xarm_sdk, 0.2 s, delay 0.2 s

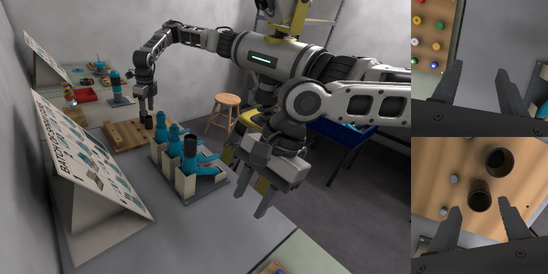R 370 -332 87, 0 0 -100, -81 -59 0, 48. L 429 288 184, 26 -1 -97, 0 -100 1, 44. Base. Camera 672 426 497, -54 -63 -56, -80 60 8
right.set_servo_cartesian([369.9, -331.7, 87.4, 179.9, 0.1, -54.0])
right.set_gripper_position(374)
left.set_servo_cartesian([428.9, 288.3, 184.3, 179.6, -15.0, -0.1])
left.set_gripper_position(341)
base.move(0.0, 0.0, 0.0)

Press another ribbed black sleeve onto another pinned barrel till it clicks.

right.set_servo_cartesian([370.0, -331.6, 82.8, 179.9, 0.1, -54.6])
left.set_servo_cartesian([428.9, 288.1, 183.9, 179.6, -15.0, -0.1])
base.move(0.1, 0.0, 0.0)
